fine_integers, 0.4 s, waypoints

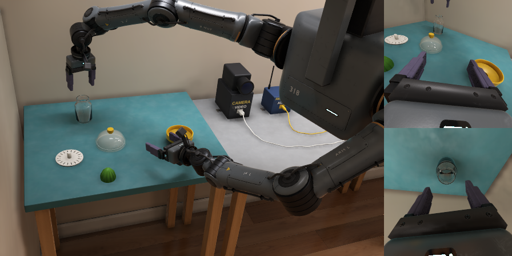R 456 -769 162, 0 -13 -99, 100 3 0, 76. L 338 -380 92, 11 -97 -20, -99 -12 0, 94. Base. Camera 981 550 911, -53 -64 -55, -80 59 9
45610,-76912,16211,21240,21792,-1382,7600,33839,-38007,9192,14490,-12923,11849,9400,0,0,0

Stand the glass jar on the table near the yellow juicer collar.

45563,-76890,13092,21232,21787,-1377,7600,33808,-38010,6408,14484,-12917,11853,9400,-1,1,0
